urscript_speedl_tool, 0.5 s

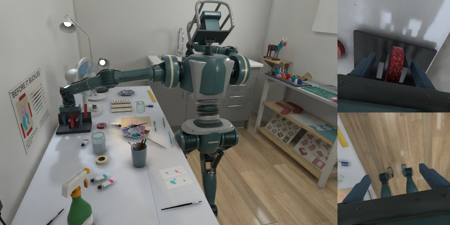R 169 419 1676, 0 100 0, 97 0 23, 110. L -563 635 1182, 1 100 2, -97 2 -23, 78. Base. Camera 685, 1 42 91, 100 -3 0

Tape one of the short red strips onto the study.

speedl(in_tool([0.000, 0.000, 0.000, 0.00, 0.00, 0.00]), a=5) # right
rq_move(0) # right
speedl(in_tool([0.000, 0.000, 0.000, 0.00, 0.00, 0.01]), a=5) # left
rq_move(163) # left
set_base([0.000, 0.000, 0.000])
